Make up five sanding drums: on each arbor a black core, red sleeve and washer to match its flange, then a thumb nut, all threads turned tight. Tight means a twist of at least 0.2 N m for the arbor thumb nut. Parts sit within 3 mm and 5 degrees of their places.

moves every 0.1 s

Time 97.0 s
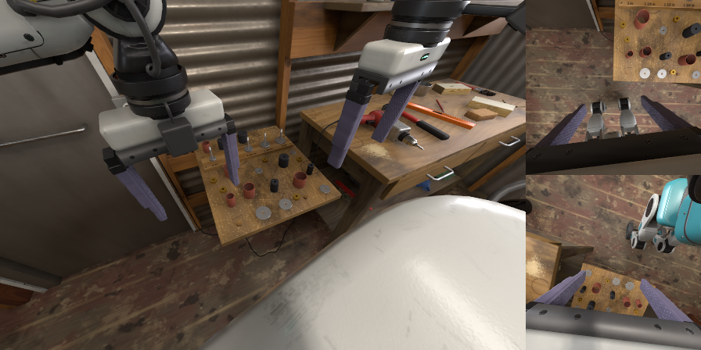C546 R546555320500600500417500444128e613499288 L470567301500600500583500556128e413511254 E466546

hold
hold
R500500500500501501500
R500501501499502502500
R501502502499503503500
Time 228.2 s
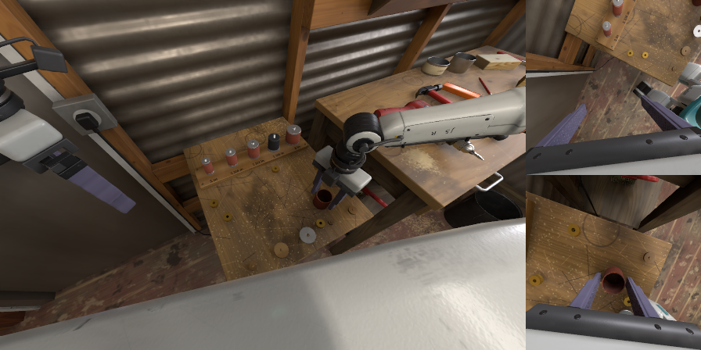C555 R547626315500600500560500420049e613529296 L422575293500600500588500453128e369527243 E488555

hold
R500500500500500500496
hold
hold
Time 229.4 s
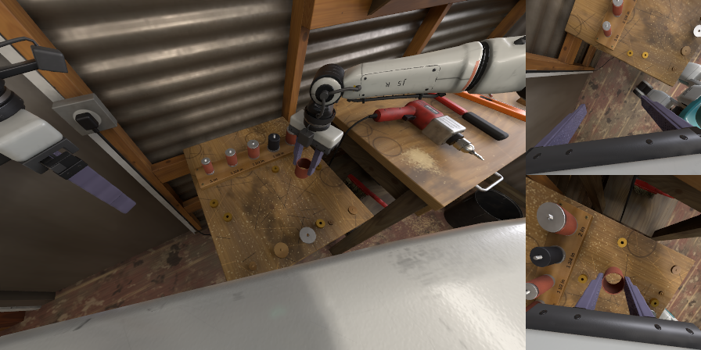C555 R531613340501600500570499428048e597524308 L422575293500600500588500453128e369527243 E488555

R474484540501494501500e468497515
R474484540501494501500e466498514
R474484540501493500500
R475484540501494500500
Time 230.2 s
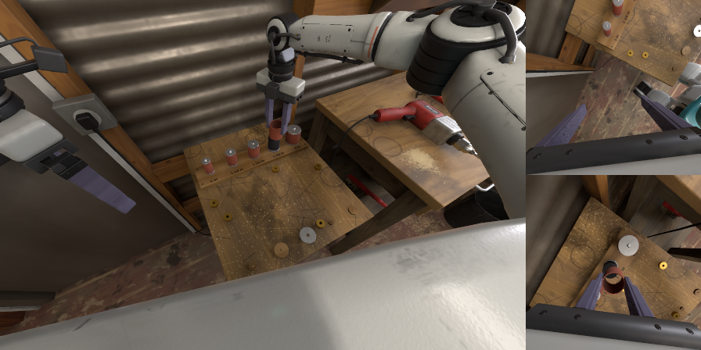C555 R510602371500600499580499440048e563525317 L423576293500600500588500453128e370527243 E488555

R496505510
R499508504
R500506501
hold
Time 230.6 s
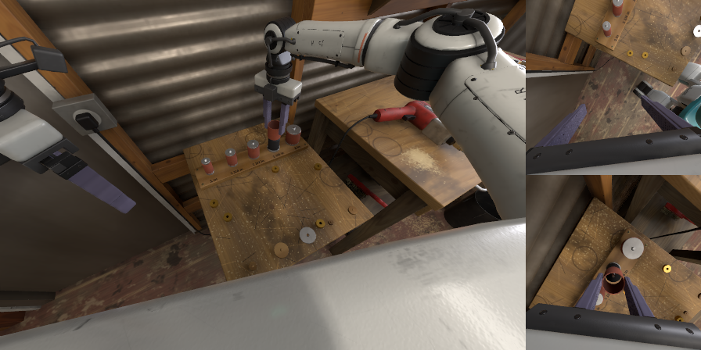C555 R510604372500600500580500441048e560527318 L423576293500600500588500453128e369527243 E488555

hold
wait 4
R500501500
R500503500
R500505500500505500500
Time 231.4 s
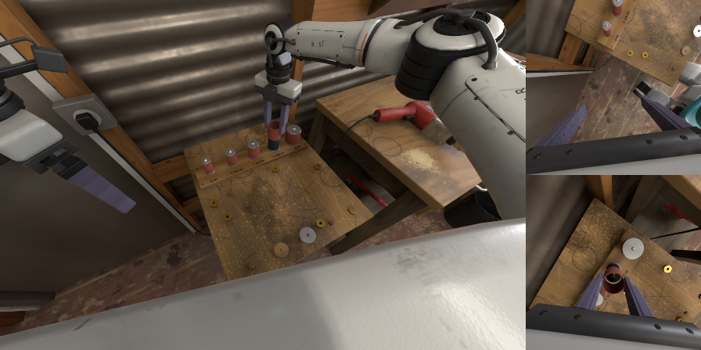C555 R510605372500600500580500441048e560527318 L422576293500600500588500453128e369527243 E488555

R500506501500512500500
R500506500500517500500
R500506500500519500500
R500505500500515500500
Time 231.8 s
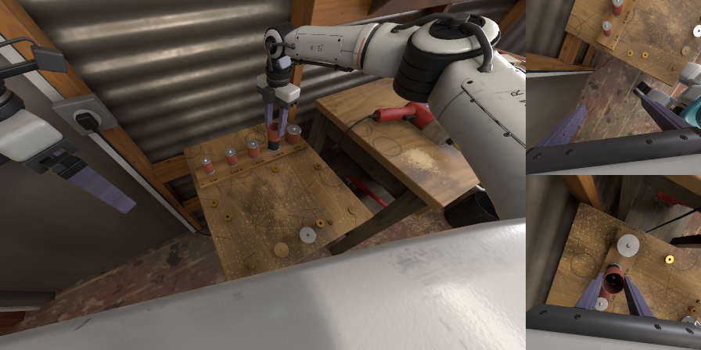C555 R510607373500600500565500424048e560528318 L422576293500600500588500453128e369527243 E488555

hold
hold
hold
R500502500500496500500
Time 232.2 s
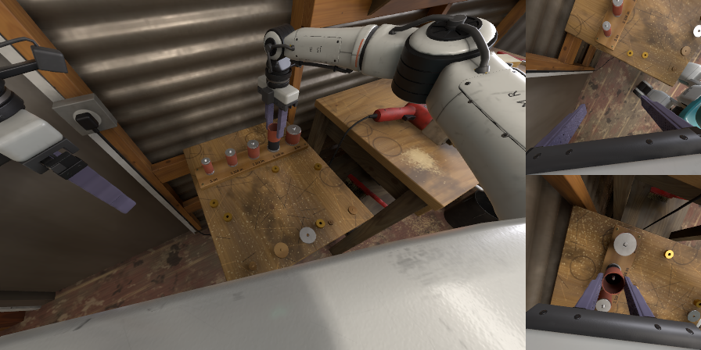C555 R510607373500600500560500420048e559529318 L422576293500600500588500453128e369527243 E488555

R500501500500489500500
R500501500500483501500
R500501500500481501500
R500501500500481500500
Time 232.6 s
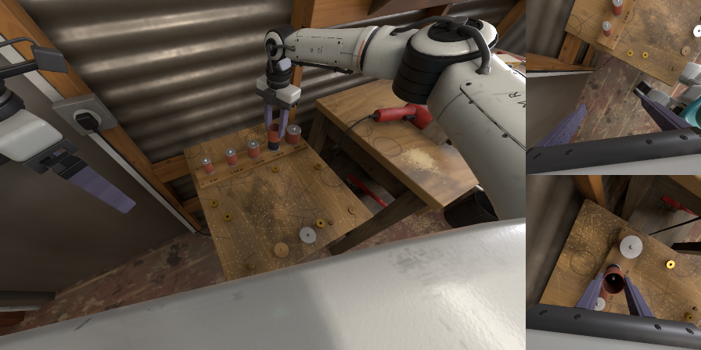C555 R510608373500600500576500435048e560529318 L422576293500600500588500453128e369527243 E488555

R499501500500481500500
R500500500500485500500
R500500500
R500500500500498500500
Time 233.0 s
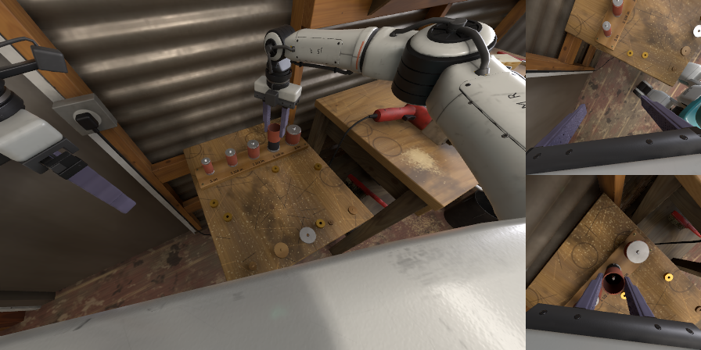C555 R510608372500600500588500452048e560529318 L422576293500600500588500453128e369527243 E488555

hold
hold
R500510500500508500500
R500519500500516500500
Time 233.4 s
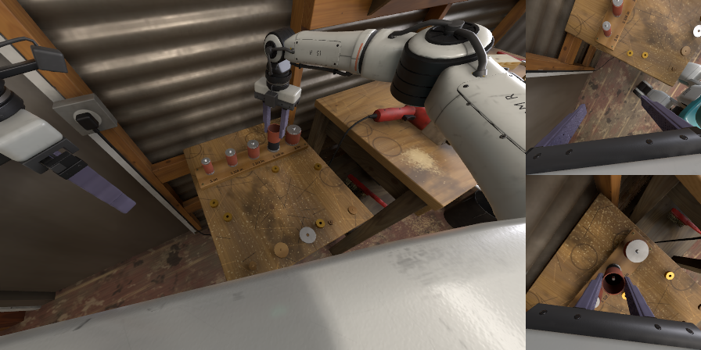C555 R510609373500600500584500446048e560530318 L422575293500600500588500453128e369527244 E488555

R500526500500519500500
R500527500500519500500
R500518500500518500508
R500512500500517500512
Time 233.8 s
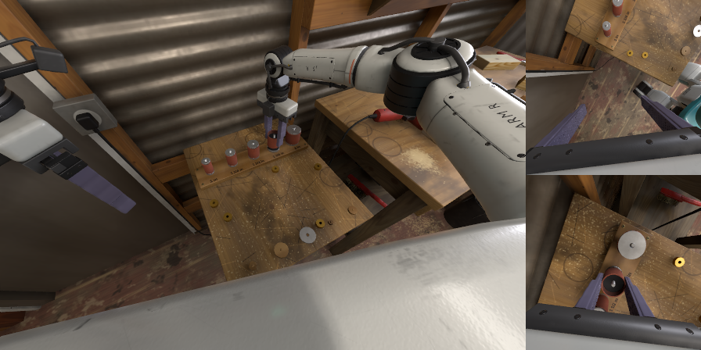C555 R510618372500600500566500425048e559534318 L422576293500600500588500453128e369527243 E488555

R500506501500511500500
R500501501500504500500
R500499500
hold
hold
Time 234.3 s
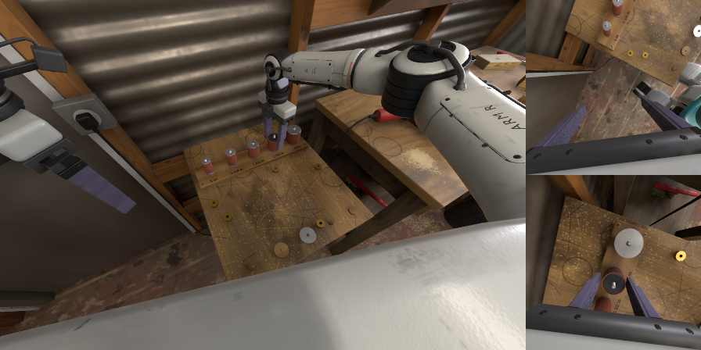C555 R510619372500600500561500421060e559535318 L422576293500600500588500453128e369527243 E488555

R500489500
R500479499
R502473494500497500500
R504475486499495501500
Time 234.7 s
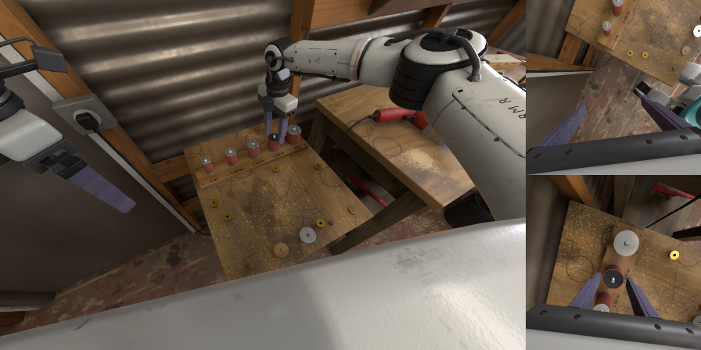C555 R510612371500600500562500422060e561531318 L423576293500600500588500453128e369527243 E488555

R507481475499492501500e527482497
R510489464498490501500e534483494
R511497455498488501500
R512502451498486502500
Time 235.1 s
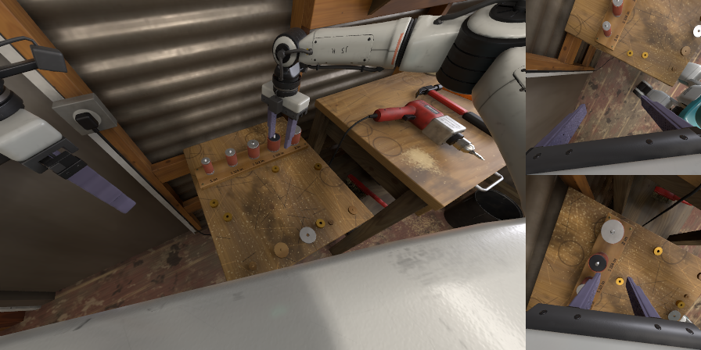C555 R513606357498600499573501431060e575524315 L422575293500600500588500453128e369527243 E488555

R513506450497485502500
R513507450496484501500
R513507449496484501500
R513506449496483501500
